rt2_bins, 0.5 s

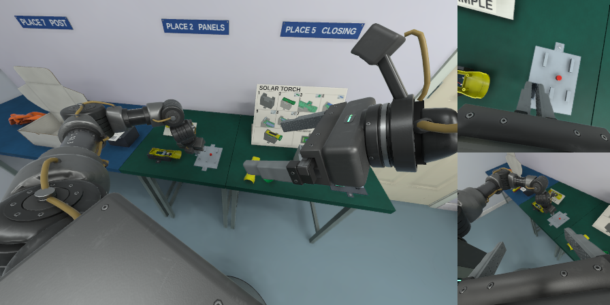R 322 82 1248, 12 81 -57, 99 -12 4, 110. L 521 475 861, 39 15 -91, 36 -93 0, 10. Camera 120 42 1424, 60 37 -71, 52 -85 0

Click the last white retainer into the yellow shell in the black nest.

0 128 128 128 128 128 128 0 90 212 141 128 128 128 255
